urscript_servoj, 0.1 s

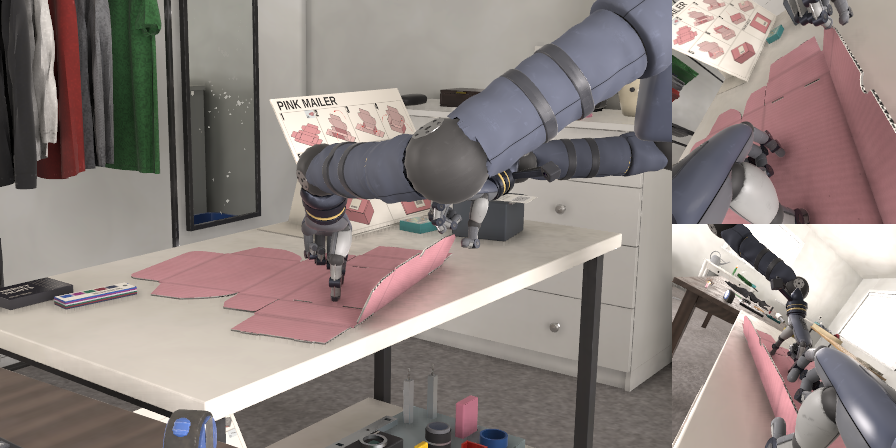R joints 8 43 -36 109 89 -34 -49, 423 -73 56, 13 50 -86, 43 75 51, 29, tips 16 17 107, 16 77 108, 7 43 74, -10 40 66, -22 39 59. L joints 49 36 -67 82 80 -50 -38, 547 109 17, 1 -1 -100, -34 94 -1, 47, tips 15 -3 124, 15 -86 126, 6 -44 74, -10 -40 66, -22 -40 59. Torso joints 718. Base. Camera -44 1423 413, 40 -89 -21, -91 -41 0
servoj([0.1331, 0.7421, -0.6229, 1.9043, 1.5501, -0.5947, -0.8533]) # right
rq_move(179) # right
set_thumb([0.016, 0.017, 0.107]) # right
set_index([0.016, 0.077, 0.108]) # right
set_middle([0.007, 0.043, 0.074]) # right
set_ring([-0.010, 0.040, 0.066]) # right
set_little([-0.022, 0.039, 0.059]) # right
servoj([0.8502, 0.6230, -1.1639, 1.4258, 1.3998, -0.8783, -0.6630]) # left
rq_move(131) # left
set_thumb([0.015, -0.003, 0.124]) # left
set_index([0.015, -0.086, 0.126]) # left
set_middle([0.006, -0.044, 0.074]) # left
set_ring([-0.010, -0.040, 0.066]) # left
set_little([-0.022, -0.040, 0.059]) # left
set_torso([0.718])
set_base([0.000, 0.000, 0.0000])

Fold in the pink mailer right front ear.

servoj([0.1931, 0.7067, -0.6293, 1.8413, 1.5640, -0.6301, -0.8583]) # right
set_index([0.016, 0.077, 0.107]) # right
set_ring([-0.010, 0.041, 0.065]) # right
set_little([-0.021, 0.039, 0.059]) # right
servoj([0.8401, 0.6037, -1.1802, 1.3829, 1.3907, -0.8776, -0.6769]) # left
rq_move(129) # left
set_thumb([0.015, -0.005, 0.124]) # left
set_index([0.015, -0.093, 0.125]) # left
set_little([-0.021, -0.039, 0.059]) # left
set_torso([0.717])
set_base([0.000, 0.000, -0.0005])
